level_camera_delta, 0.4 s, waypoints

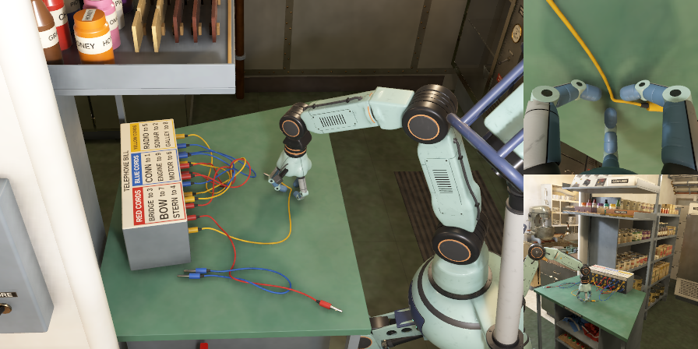R 105 1110 1221, 0 100 4, -48 -3 88, 28, tips 0 -22 133, 19 11 133, -19 11 132. Base. Camera 1112, 1 65 76, 100 -2 0

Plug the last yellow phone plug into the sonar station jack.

R493471509501479501501t500500500i500500500m500500500
